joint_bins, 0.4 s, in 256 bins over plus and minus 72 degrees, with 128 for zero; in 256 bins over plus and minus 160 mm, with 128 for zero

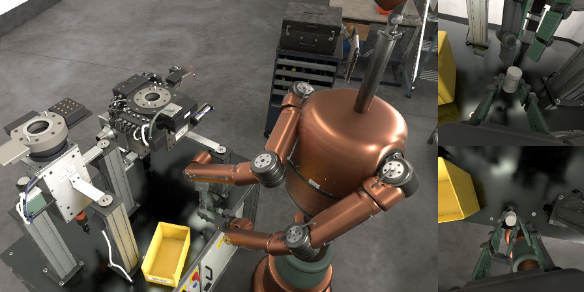R joints 94 -23 134 96 -78 -63 154, 459 -310 172, 0 0 -100, -58 -81 0, 50. L joints 56 2 -100 50 -122 -13 10, 459 -305 88, 27 -87 -41, -95 -30 0, 37. Torso joints 658. Camera 894 564 1457, -37 -62 -69, -87 50 1

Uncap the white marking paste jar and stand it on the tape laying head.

128 128 128 128 128 128 128 92 128 129 129 130 129 129 126 59 128
